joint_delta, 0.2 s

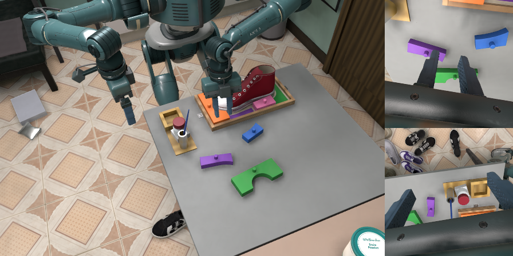R joints 119 62 -102 95 -75 102 -61, 449 -351 982, 0 0 -100, -100 -7 0, 110. L joints 103 3 -103 84 91 -75 72, 486 -66 864, 24 -4 -97, 14 99 0, 30. Torso joints 271. Base. Camera 1120 -373 1647, -60 19 -77, 37 93 -6

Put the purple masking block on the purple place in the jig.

L449419503324493517373500 B500500500
